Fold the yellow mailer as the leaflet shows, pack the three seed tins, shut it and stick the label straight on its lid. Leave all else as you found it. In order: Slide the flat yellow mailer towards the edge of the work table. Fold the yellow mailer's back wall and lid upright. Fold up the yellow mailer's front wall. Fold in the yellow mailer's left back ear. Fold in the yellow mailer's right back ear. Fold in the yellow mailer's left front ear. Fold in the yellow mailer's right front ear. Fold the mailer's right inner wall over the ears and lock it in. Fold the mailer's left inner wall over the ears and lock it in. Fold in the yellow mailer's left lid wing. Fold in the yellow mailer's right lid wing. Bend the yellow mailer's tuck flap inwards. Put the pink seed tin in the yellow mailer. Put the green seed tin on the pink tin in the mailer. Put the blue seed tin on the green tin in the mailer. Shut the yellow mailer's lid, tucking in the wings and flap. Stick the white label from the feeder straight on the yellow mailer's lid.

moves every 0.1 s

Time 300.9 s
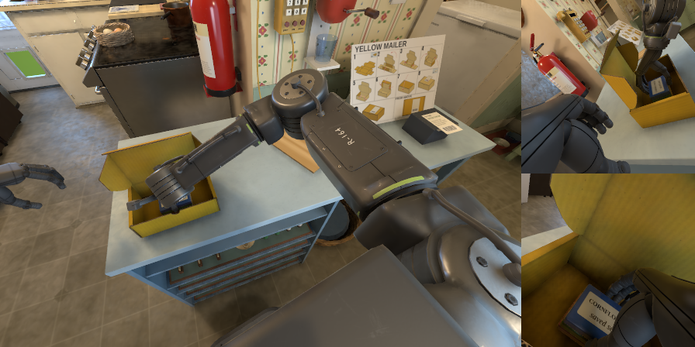C551 R440627331488599495462500593054t512505604i518572605m503573605r489573602l478571591e523553330 L383599317521597514440525424045t513490604i518432605m504432605r490431602l477430591e381573221 E472550

Rt500494500i500505500m500506500r500506500l500506499
Rt500494500i500506500l500507499
Rt501496500i500504500m500503500l499505499
Rt501499500
Rl499502500
Rt500501500
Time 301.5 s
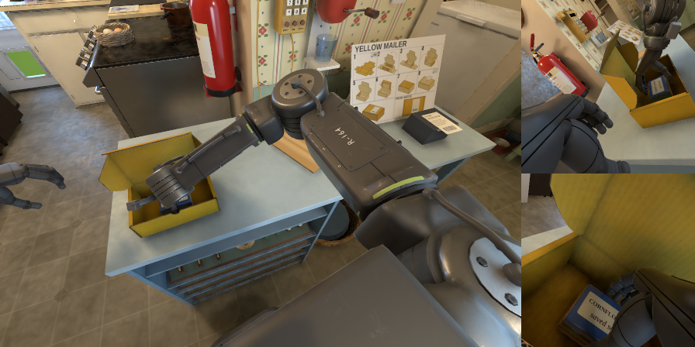C551 R440627331487599495462500593065t513500604i518578605m503578605r489579602l477580590e523553330 L383599317521597514440525424045t513490604i518432605m504432605r490431602l477430591e381573221 E472550

R502500499
R502492499
R502482498
R505467493
R510456488
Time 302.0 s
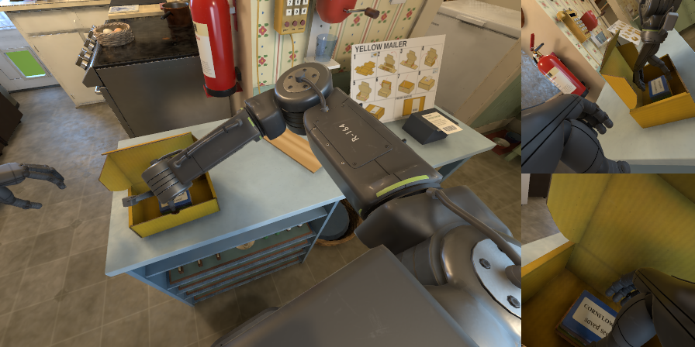C551 R440621331487599495462500593065t513500604i518578605m503578605r489579602l477578591e524550330 L383599317521597514440525424045t513490604i518432605m504432605r490431602l477430591e381573221 E472550

R525459484e519475504
R540467483e527467504
R553481484e535473505
R560490486500499500500t500503500i500497500m500497500r500497500l500497501e542481505
R560494495501493500500t500505500i500495500m500495500r500495500l500495501e555491506
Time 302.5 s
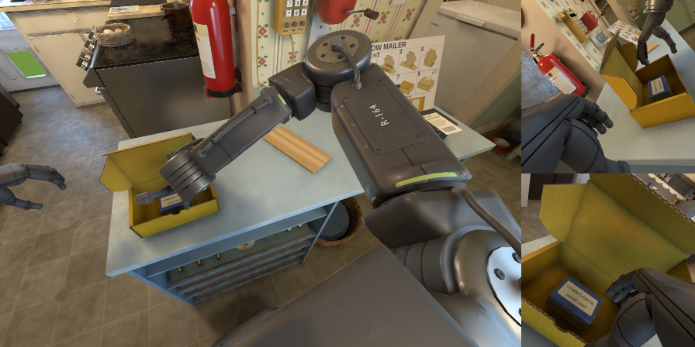C551 R455611325486599496462499592062t513502604i518576605m503577605r489577602l477575592e534539332 L383599317521597514440525424045t513490604i518432605m504432605r490431602l477430591e381574221 E472550

R558493505503485501500t500505500i500495500m500495500r500495500l500495501e566494503
R555492514504480501500t500505500i500495500m500495500r500495500l499497500e574496499
R554491517504477502500t500505500i500495500m500495500r500495500l499500499e580498493
R553491519504476502500t500504500m500496500r500496500l499502499e582500487
R551490519504475503500t500506500i500497500m500499500l499502498e579506481
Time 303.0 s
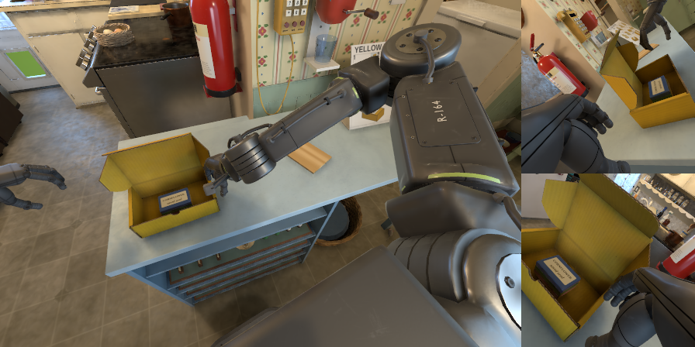C551 R476607331485599497439493579047t513509604i518569605m503569605r489570602l478568593e563537330 L383599317521597514440525424045t513490604i518432605m504432605r490431602l477430591e381574221 E472550

R542489522504475503500t500501500i500499500m500499500l499505498e567510479
R529488526504475504500t500506500i500496500m500498500l499501498e549511482 L503500500
R513486531505475505500t500499500i499500500m500499500e526510489 L512497509500498500500
R500485536505476506500i500501500l500499500e507505497 L522494520499495499500
R491484538505476506500e493501504 L531491529499493498500
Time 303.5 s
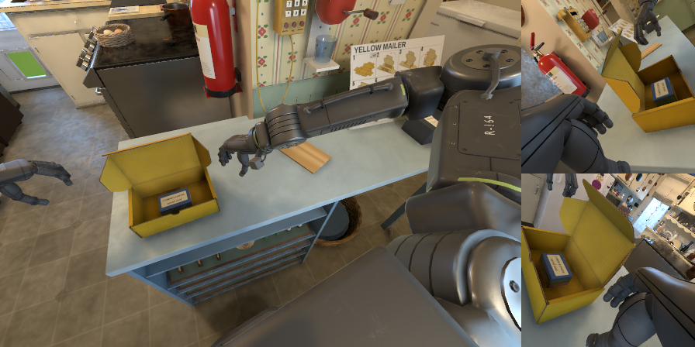C551 R483603342481598496417486554044t513511605i517568605m503568605r489569602l477570592e585540323 L386598320521597514442524422045t513490604i518432605m504432605r490431602l477430591e381574223 E472550

R487483539505476507500e483501509 L536490533499492498500
R485481541505476507500 L537488534500492498500
R482481540505477507500 L536489532500492498500
R469484535504483506500 L527491523
R457489526503489505500 L516495513
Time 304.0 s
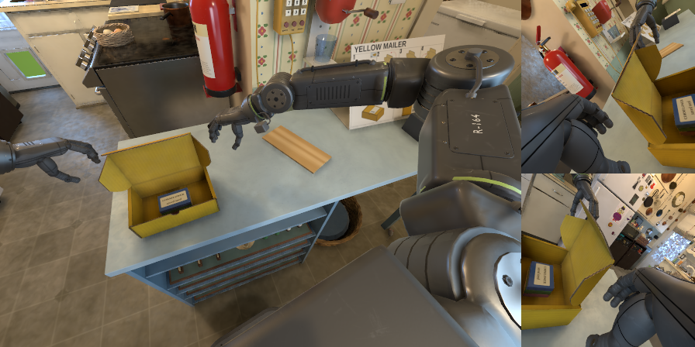C551 R476596358475597495407477528045t513510604i518568605m503568605r489569602l477570592e580542325 L399594332522596515450525417045t513490604i518432605m504432605r490431602l477430591e383573232 E472550

R462494515
R475498505
R489499499
hold
hold
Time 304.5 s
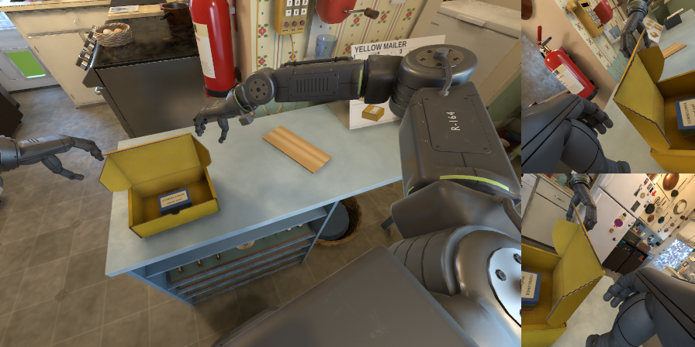C551 R468594361473596495406475524045t513510604i518568605m503568605r489569602l477570592e572543329 L400594333523596515451525417045t513490604i518432605m504432605r490431602l477430591e384573233 E472550

hold
hold
hold
R489500491e476500507 L514501503
R478500485500501499500 L528501508499499500500
R468500479499501499500 L540501512
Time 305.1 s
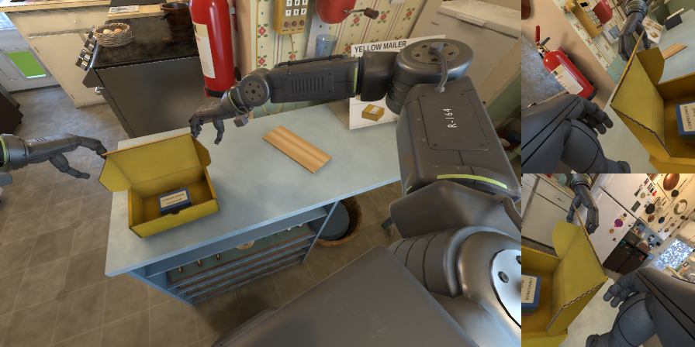C551 R464595359473596495406475525045t513510604i518568605m503568605r489569602l477570592e569541329 L404594335523596515451525416045t513490604i518432605m504432605r490431602l477430591e384573234 E472550

R466501477 L543502512
R471501478501501500500 L538502508501500500500
R479502479503500501500 L531502503502500500500
R487503479506501502500 L523502496505500502500
R494505476508500503500e483493501 L518504491508500503500
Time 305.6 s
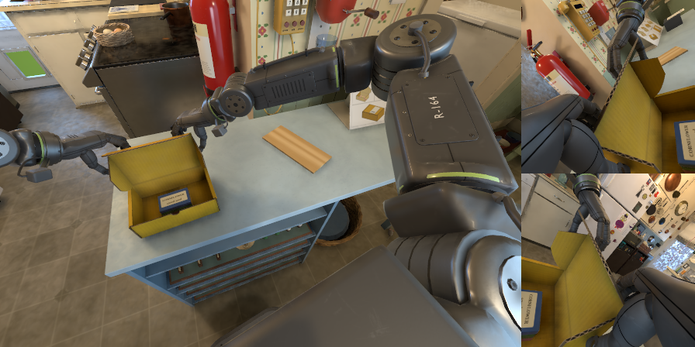C551 R455595353473596498407474525047t512509604i518568605m503568605r489569602l477570592e560534330 L417595337521596517451526417047t512492604i518432605m504432605r490431602l477430591e386575237 E472550

R500508475511500504500e490498501 L514505487512500505500t501498500
R503509475513499505500t501502500e502518504 L511506485514500505500
R505509478515499507500t501503500 L510507483516500506500t502497500e497509482
R507510478517499508500 L510508482518500507500e497510478
R507510479520500509500 L510509480520500508500t502496500e498512475
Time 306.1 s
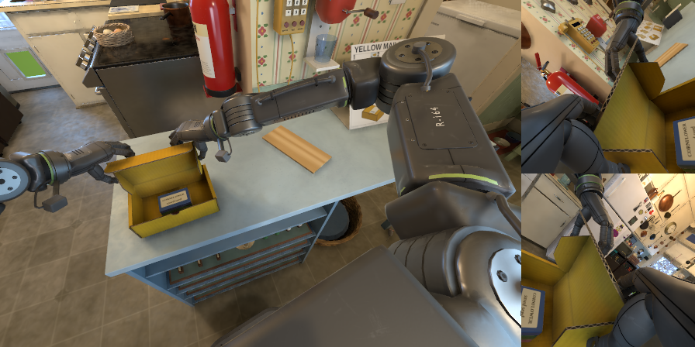C551 R455597347466593515409463518047t511509604i517569605m503568605r489569602l477570592e564541331 L420597333514592536448537423047t512492604i517432605m504432605r490431602l477430591e383578228 E472550

R508512479522500510500t502503500 L510511479522500509500
R508513479524500510500i501499500 L509512479523500509500t502496500
R508514480524500511500t503503500 L510514479523501509500t502496500
R508516481524500510500t503503500 L510515479523501509500
R507518481523500510500i501498500 L511517480523501509500
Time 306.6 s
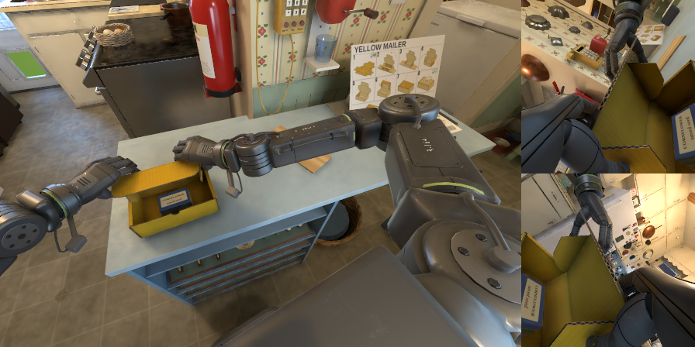C551 R458601341455579542415448505046t513510604i518569605m503568605r489569602l477570592e572562329 L423601326504579562443552437046t512490604i517431605m504432605r490431602l477430591e383583214 E472550

R507519481523500510500t502503500 L511518481523500509500
R507520482523499510500 L511519482523500509500
R506520484522499509500t501504500 L509519484522500509500t502497501
R505515488517499506500 L507514488516500507500
hold
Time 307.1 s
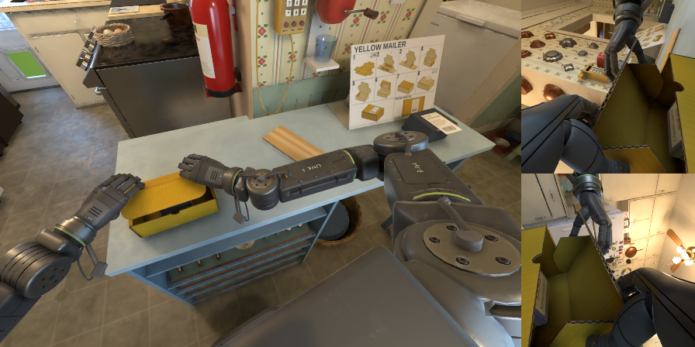C551 R460606336447559561421440490045t513510604i518568605m503568605r489569602l477570592e576579323 L425606322496559580436561452046t512490605i517431605m504432605r490431602l477430591e387592203 E472550

Lt503497500
Li501501500
hold
R500502498500500500500
Ri500499500
Rt501500500i500502500m500503500r500503500l500502500 L502500498t502499500i500499500m500498500r500498500l500499500
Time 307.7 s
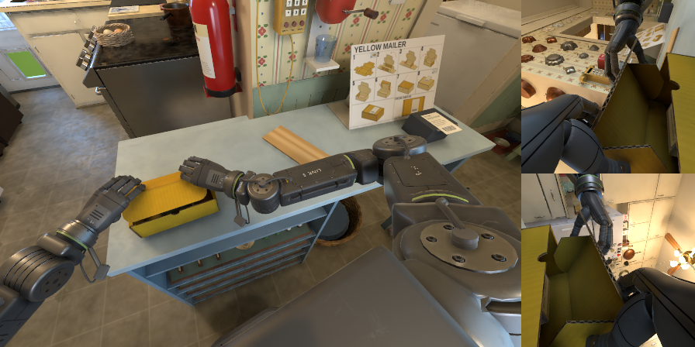C551 R460607336447557562421439488045t513510604i518569605m503569605r489569602l477570592e576581322 L425607321496557582436561454046t513490605i518432605m504432605r490431602l477430591e388594202 E472550

R501502499t501499500i500503500e494499503 L495497496t502499499i500498500
R503503499t501499500l500503500e495499502 L488490497498500499500t502501499i500496500m500496500r500497500l500496500
R504504499t501495501i500506500m500504500r500504500l501502500e497499502 L486474507492500496500t502507500i500492500m500492500r500492500l500495500
R504504499t501495501i500505500e498504499 L487462517488500494500t501512500i500489500m500489500r500489500l500492498
R503504499t501495500i500504500e500515493 L493466517488500495500t499511500
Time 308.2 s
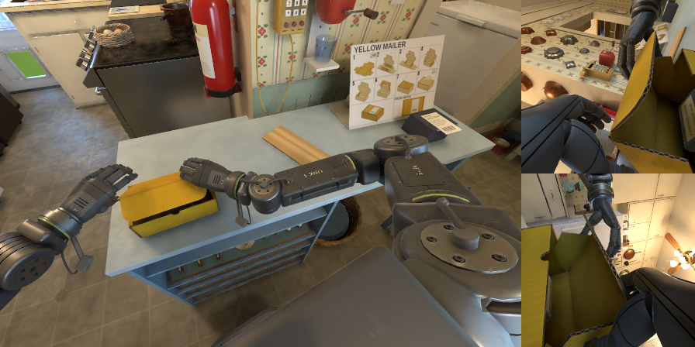C551 R461608336447558562421440488058t513504605i517577605m503574605r489575602l478574592e577580322 L420600324498564577438560449066t515499605i518421606m504421606r490421602l477422590e384585205 E472550

Rl500501500e501527486 Lt498506500l499495498
Rt500499500i501498501m500499500r500498500l499501500e501536481
Rt500508500i500493501m500497500r500494500l499496500e500540477 L504497499
Rt500516500i500489501m500495500e498541475
Rt500521499i500487500m500495500e496540473
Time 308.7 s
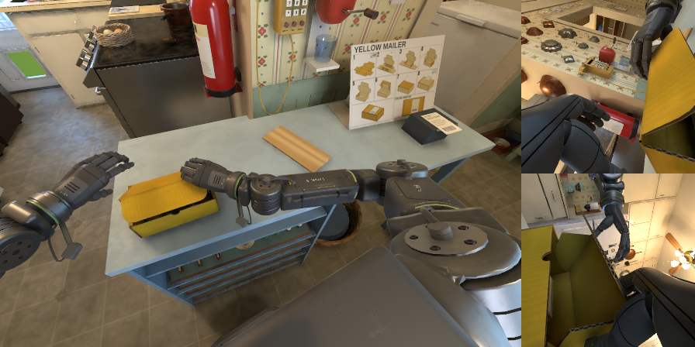C551 R461608336447558561421440488049t513510605i517573606m503571605r489570602l477571592e579592315 L419596326499568574438558446072t513503605i518419605m504419605r490418602l476418589e381579209 E472550

Rt501512499i500492500m500497500e493539472
Rt500507499i501491499m500495500r500495500l500496500e491538471
R502501499t500502499i501493499r500495500l500495500e489535472 L503498499499500499500t500503500i500497500m500496500r500496500l500497499
R503502499t500501500i500498500m500499500r500499500l500499500e490526480 L501485508494499497500t500508498i500492498m500491499r500493500l500493496
R504502499500500500500t500499500i500502500m500504500r500504500l500504500 L500473516488498495500t500513495i500487495m500486496r500486497l501492495
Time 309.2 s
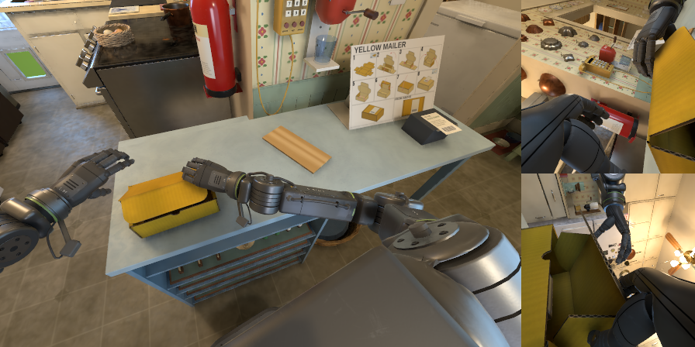C551 R461608336446558562421440488041t513515605i517571605m503566605r489566602l477568592e578605303 L419594328500570572440557445081t513508604i518413604m503412605r490413602l477414587e381578210 E472550

R505501501497497495500t500499501i500503501m500505500r500506500l500505500 L506475515483494493500t500515493i500484492m500485494r500484494l501489493e499486541
R505499503493494490500t500498500i500502500m500505500r500505500l500505500 L513485508481490492500t501517490i500483489m500483490r500485492l498484486e502493537
R505497505490492485500t501498500i500502500m500504500r500504500 L518497500481487492500t499515489i500485489m500485489r500488491l497484485
R505496505489491482500t501492500i500505500m500506500r500506500l500505499 L519504496482485492500t500510491
R505496506488491481500t500488500i501509500m500507500r500507500l500506498 L519506495482484493500m500495496r500493494l498494493
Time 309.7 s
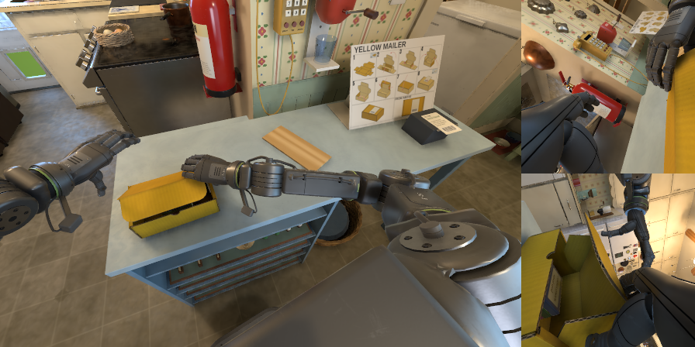C551 R462608337451571551414450487055t513509605i516579606m503575605r489575602l477576591e579596312 L423590330500585553454547425081t513530590i518391590m503391592r490393591l475397572e380575220 E472550

R505496506488490481500i501509499m500505500 L519507495482484493500t500502498
R505496506487490481500i502506499 L520507494482484493500
R504495506487490481500 L520507494482484493500
R503495506487490481500 L520508494482484493500
R502495506487490481500i501498501 L520508494482485493500
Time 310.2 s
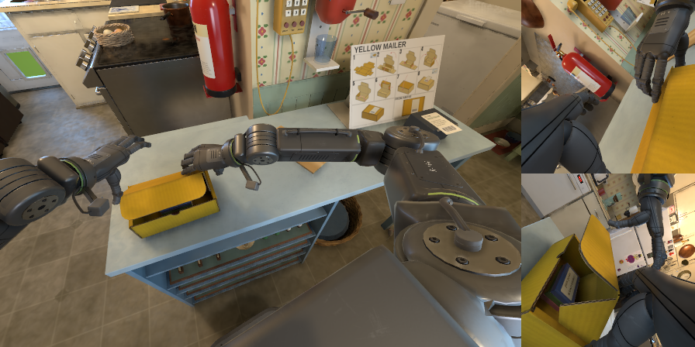C551 R464607340466588533406470482070t513501605i518589604m503578605r489579602l477579590e577576323 L430594327499595531475529408081t513531589i518390590m503390591r490389588l474395571e383577229 E472550

R502495505487490481500i501497501 L520508494481485492500
R501495505487490481500i500495501 L520508494481485492500e512494535
R501496505487490481500i500494501 L520508494481485492500e510489533
R500496505487490481500i500494502 L520508494482485493500e509483532
R500496505488490482500i501494502 L519508494482485493500e510481532
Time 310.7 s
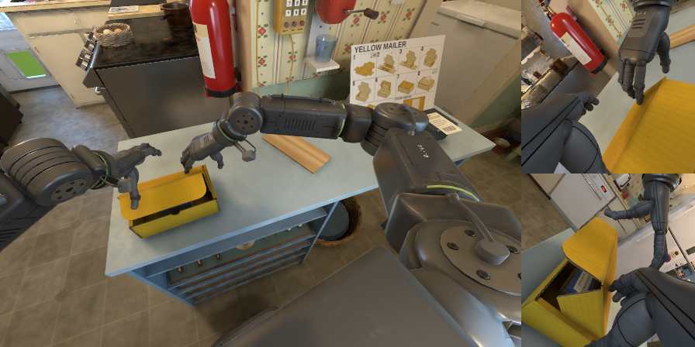C551 R465605343486598514404490473069t513501605i517587605m503578605r489579602l477579590e569567329 L438597325506600507497507400081t513531589i518390590m503390591r490389588l474395571e387574240 E472550

R500497505488490483500i501494502 L518509494483486493500t500497502i499502502m500503502r500503502l501503504e510481529
R500498503491492487500i501494501 L516515492489489495500t500495504i499505504m500505504r500505504l501504505e506484519
Ri501494501 L514521489496493497500t500493506i500507506m500508506r500507506l501505505e502492507
L510522488501497499500t500490508i500510508m500508506r500510508l501505505e499498499
R499500500 L507519490503499500500i500505504m500505504r500505504l501504504e499500498
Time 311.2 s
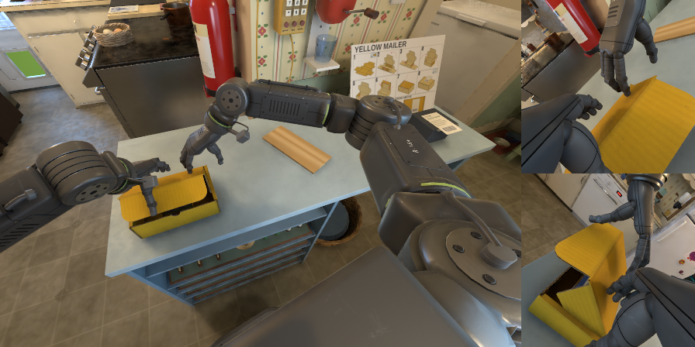C551 R465605343499600503406500466066t513501605i517582606m503578605r489579602l477579590e561564331 L443603321511599497509496400081t513522597i518399598m503398598r490399596l476402577e387569244 E472550

R492499513 L505513493i500505503m500505503r500505503l500503503e500501500
R483499527i501499500 Lt500498501i500507503m500503501l500502502
R472504535i500502500 Lt500501498i500505502r500506504l500505504
R464511534 Lt500499500i500506503m500503502r500507504l500507505
R460518528i499500499 Lt500498500i500506503r500507504
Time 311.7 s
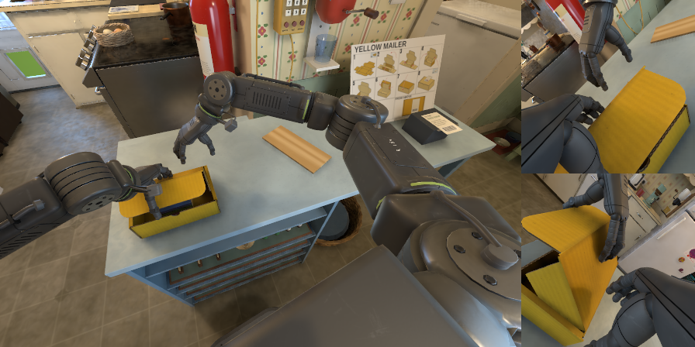C551 R457606354499600502406500465067t513501605i518582606m503578605r489579602l477579590e550565332 L444605321511599499509498400081t513519598i518404600m503403601r490406600l476409584e387568243 E472550

R460525519i500498499 Lt500498501l500504503
R462533506i500497499 Lt500497501i500506503m500503501r500502501
R467540495i500498500e448517488 Lt499497502i500507503m500504502l500502502
R477541489
R489538489
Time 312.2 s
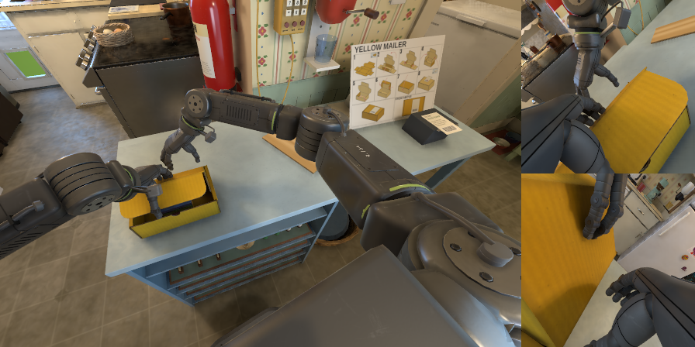C551 R444619357499600502406500465065t513501605i518579605m503578605r489579602l477579590e534570331 L444605321511599499509499400081t513517600i518405601m503405602r490408601l476413586e387568243 E472550

R497527492
R501515494 Lt500499500
Lt500500499i500505502m500502500
Lt500502499
Li500504502
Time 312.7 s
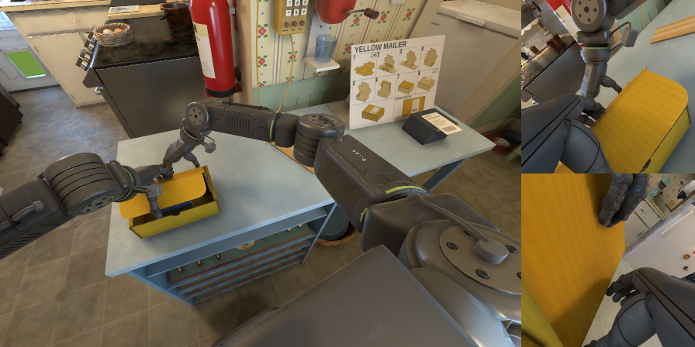C551 R443624355499600503406500466065t513501605i518579605m503578605r489579602l477579590e533573330 L444605321511599500509499400081t513518599i518405601m503405602r490408601l476413586e387568243 E472550

Lt499502499m500501501
R501500498
Lt500501499i500503501
R503500497 L502504498503500500500t500496502i499505502m500502500
R506500495500501500500 L503507498511501501500t499494503
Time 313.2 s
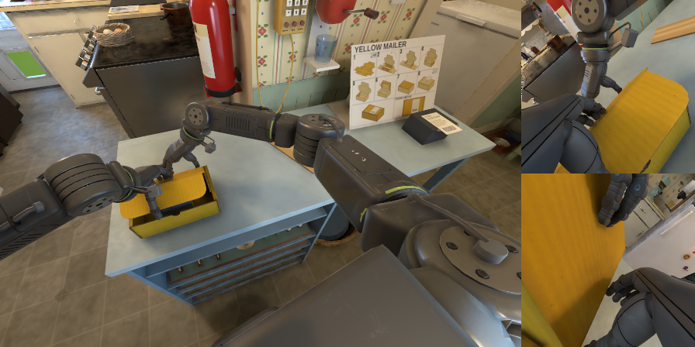C551 R443625355499600503406500466065t513501605i518579605m503578605r489579602l477579590e533573329 L444605321511599501509500400081t513518599i517405601m503405602r490408601l476413586e387568243 E472550

R507500494500502500500 L504509498517501502500t499494503i500506503l500501500
R506500495 L504510498520501502500i500506502m500502501r500501500
L503510500520500502500i500507503m500504502l500501501
L502509501520500502500t501496501i501507503m500505502l500502501
L502508503520499502500
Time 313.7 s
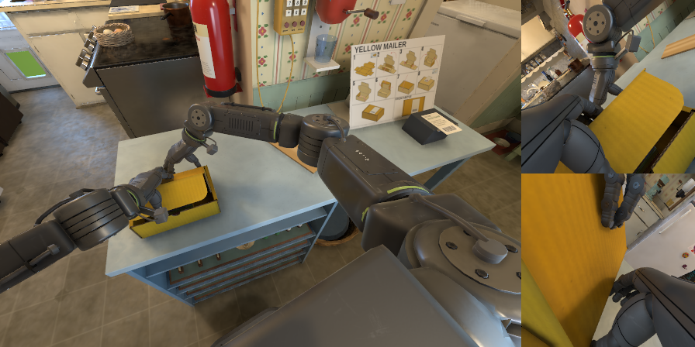C551 R445625355499600503406500467065t513501605i518579605m503578605r489579602l477579590e536573330 L444608322508596526508526404081t512513601i517411604m503410604r490409601l476415587e386575237 E472550

L502508503520499502500t500496501i501505502m500503501l500502501
L502508504520499502500t500496501i500505501m500503501l500501501
L502508505520499502500t500496502i500504501l500502501
L502507506521498502500e508524491
L501506506522498503500t500496502i500502501m500502501l500502501
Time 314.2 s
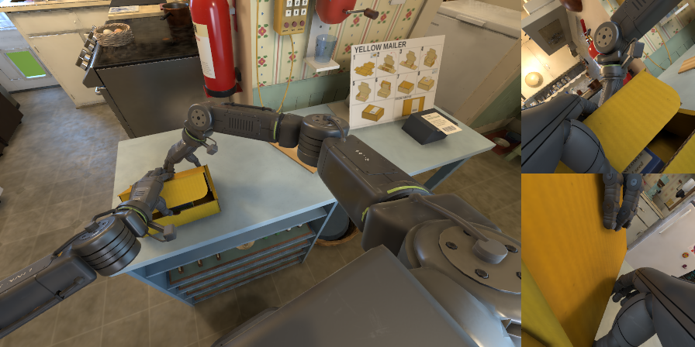C551 R445625355499600503406500467065t513501605i517578605m503578605r489579602l477579590e535573330 L445610325506586551509550414081t513510603i517415605m503414605r490409601l477418589e387585231 E472550

L502505505519498503500t500494502i500503501m500502500
Lt500494501i500504501m500502500
Ri500499500 L501504502503499500500t500493502i500504501m500502500
L501504502493500499500t501487503i500509500m500507500l500504502
L500505503485500498500t501486504i500509500m500507500l500505502
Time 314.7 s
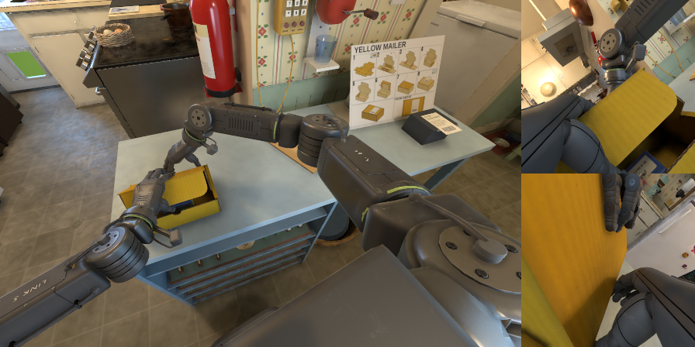C551 R445625355499600503405500467064t513501605i517578605m503578605r489579602l477579590e535573330 L444611327504581558510557419073t512505605i517418606m503419606r490409601l477420590e389589229 E472550

Ri501500500 L500506504480501498500t501486503i500509500m500506500l500499500
L500507503478501497500t500487502i500511501m500505500l500499500
R502500498t500500499 L500508503477501497500t499488502i500514501m500507500r500501500l500503501
L500508502477501498500t499488501m500509500l501500500
Ri501501500 L500509502477501498500i500517502m500511501r500505501l500502501
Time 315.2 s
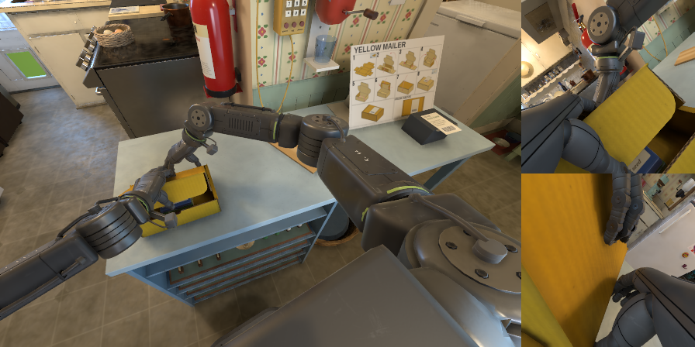C551 R445625355499600503405500467064t512501604i517578605m503578605r489579602l477579590e535573330 L444612328507593536511536407066t514499606i517419605m503420605r490410601l477423591e388582236 E472550

L500508501480501498500t498488501i500515501l500501500e502481523
Ri502501500 Lt498489500i500512500m500506501r500504501l500501500
Ri502500500 Lt498496500i500505500m500501501l500502501
Lt499502499i500501500m500499500
hold
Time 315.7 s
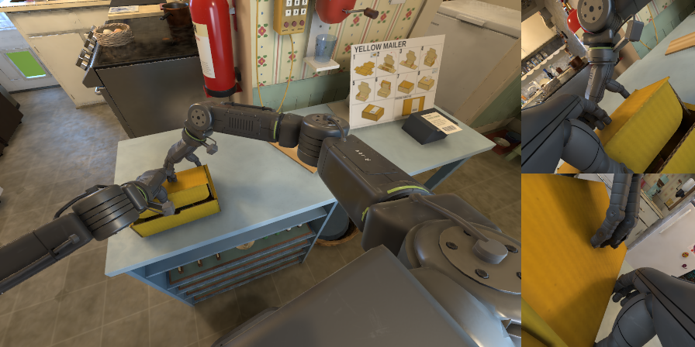C551 R445624355499600503405500467065t512501604i518579605m503578605r489579602l477579590e535573330 L444612327509597524510523403062t514500606i518426605m504424605r490415603l477425592e388577240 E472550

Li500501500
Ri501499500
hold
hold
L502503496496500500500
L505503491493500500500
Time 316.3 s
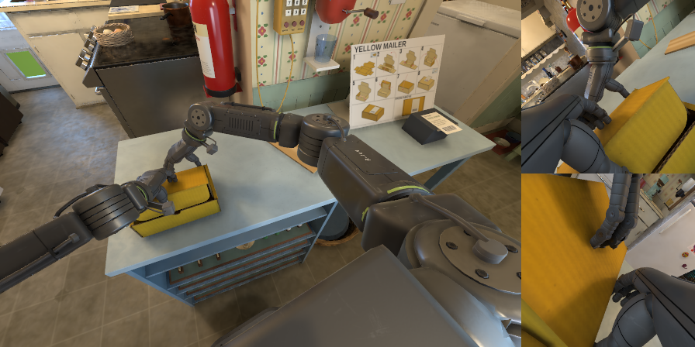C551 R445624355499600503405500468064t512501604i518578605m503578605r489579602l477579590e535573330 L444612327509597523511522403065t515502605i518425605m504423605r490415603l477426592e388577240 E472550

L507503487491501500500
Ri501500501 L509504483489501499500
L510506480489501499500t498496501i500503501m500504501l500499500
R501498499501500500500i499500500 L509508480489501499500
R499491503 L508513482489500499500t500495500i500506500m500505500
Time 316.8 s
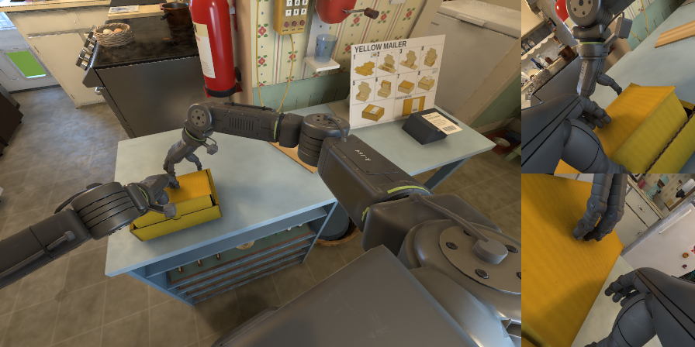C551 R445624355499600503406500467064t512501604i519578606m503578605r489579602l477579590e536573330 L447613322510599512510511401064t512499606i518424605m503420605r490415603l477425592e388576241 E472550

R500482508501501500500t500505500m500497500r500497500l500492502 L507517484489500499500t501494500
R515476509499507503500t500507501i500494500m500495500r500495500l500491502 L505516488490500499500t501493500i500505500m500506500
R534473507498513507500t500507500i500490500m500495500r500495500e535494505 L503513493492501499500t500493500i500504500m500508500
R551473503497519510500t500506500i500496500m500495500r500495500 L502508496t500504498i500494500m500502500r499507500l500496499
R560473502496521512500i500496500m500495500r500495500 Lt500506499
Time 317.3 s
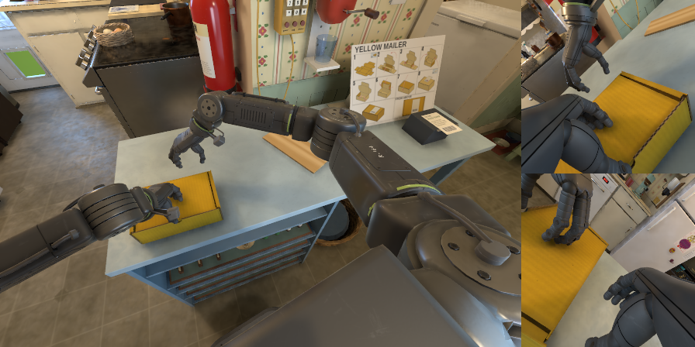C551 R451616358494600503403495477050t513508604i518570606m503573605r489573602l477571592e546570332 L448617318511599501510500400053t513492605i518430605m503423604r490417603l477424591e389576242 E472550

R562474500496522512500t500504500m500499500r500496500 L502505497498500500500m500501501r500506500
R562476499496522512500t501515498i500491499m500496499r500494500l500496500
R548482498497517509500t500504500i500496500m500495500l500495500 Lm501502502
Rt500503500i500495500r500495500l500495500
Rm500496500r500496500l500497500 Lm501503502
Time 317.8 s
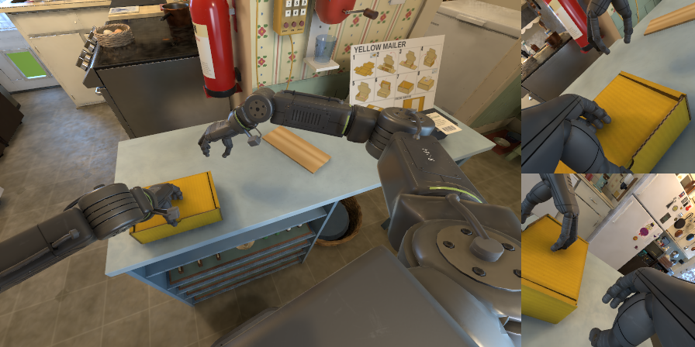C551 R471608358480598502402480502035t513517604i518564605m503566605r489565602l477566592e572569328 L448617318510599501510500401063t513498605i518424605m503422605r490423603l477422590e388576242 E472550

R504500499499502501500t500502500m500499500
Rt501517496i500491498m500496499
Rt500499500i500499500m500498500 Lm501503502
R501500498t500505500i500497500m500497500 L502505498m501503502
Rt499491502i500504501m500499501
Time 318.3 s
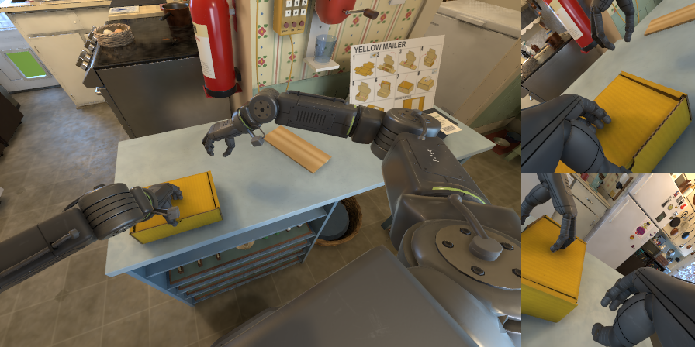C551 R472608358479598502402479504025t513522603i518559605m503562605r489563602l477564592e574569327 L448617318510599502510501401062t513498605i518424605m503423605r490423603l477422590e388576242 E472550

R500501498 L500500499500500500500
Lm501503501
L500501498m501503501
hold
hold
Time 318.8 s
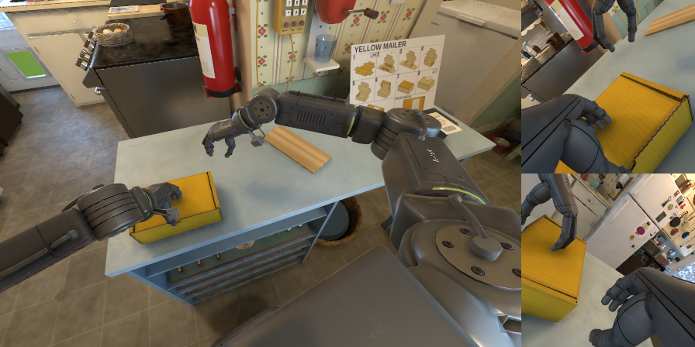C551 R472608358479598502402479504031t512517604i518561605m503562605r489563602l477564592e574569327 L448617318510599502510501401062t513498605i518424605m504424606r490423603l477422590e388576242 E472550

R504499497500501501500
R520497493501505504500 L501504497498501500500m500502500
R539496488501511508500 L502507497497501499500
R556496482502516512500 L502507496m500501499
R566497478502519514500
